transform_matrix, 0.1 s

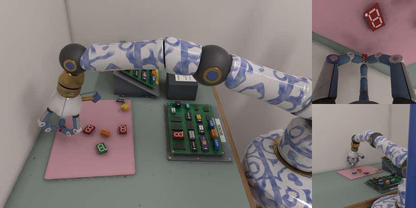R 783 -58 43, 31 2 -95, -6 100 0, 15, tips 0 -14 133, 12 9 132, -15 8 132. Base. Camera 534 484 594, -5 -78 -63, -100 1 6
matrix: -0.949 -0.055 0.310 0.783 -0.053 0.998 0.017 -0.058 -0.310 -0.001 -0.951 0.043; gripper: 0.015; thumb: 0.000 -0.014 0.133; index: 0.012 0.009 0.132; middle: -0.015 0.008 0.132
base: 0.000 0.000 0.000

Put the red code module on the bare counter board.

matrix: -0.945 0.110 0.308 0.766 0.104 0.994 -0.035 -0.071 -0.310 -0.001 -0.951 0.052; gripper: 0.000; thumb: 0.000 -0.011 0.132; index: 0.010 0.006 0.130; middle: -0.016 0.008 0.132
